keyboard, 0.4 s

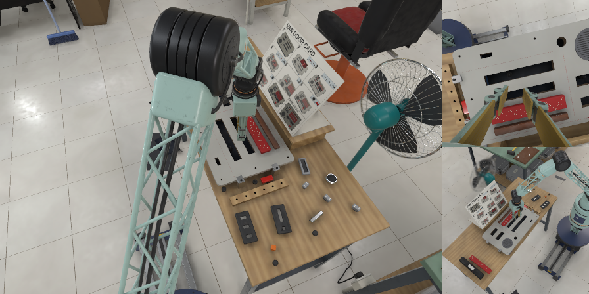R 88 927 720, 1 100 1, 0 -1 100, 44. Base. Camera 1036, 0 82 57, 100 0 0

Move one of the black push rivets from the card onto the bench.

> a35 f15 s23 q19
